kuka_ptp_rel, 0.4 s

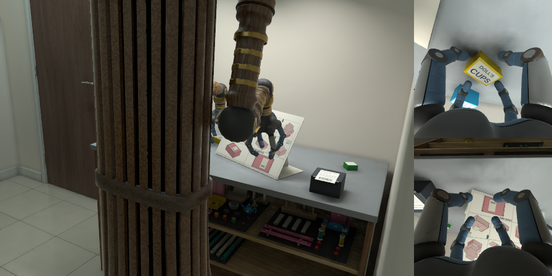R joints -8 -25 -4 126 -7 -84 -33, 427 -180 964, 31 -2 -95, 68 71 20, 71, tips 0 -46 179, 45 0 179, 0 45 179, -45 0 179. L joints -2 36 2 39 -1 -66 -27, 804 229 848, 14 0 -99, -88 47 -12, 95, tips 0 57 179, 57 0 179, 0 -57 179, -57 0 179. Torso joints 642. Base. Camera -959 -662 1447, 84 47 -29, 50 -87 4

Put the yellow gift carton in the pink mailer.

R: GRIP(71.6)
L: GRIP(78.0)
L: SET_thumb({thumb_x 0.0, thumb_y -11.0, thumb_z 0.1})
L: SET_index({index_x -12.3, index_y 0.0, index_z -0.1})
L: SET_middle({middle_x 0.0, middle_y 12.3, middle_z -0.1})
L: SET_ring({ring_x 11.5, ring_y 0.0, ring_z -0.6})
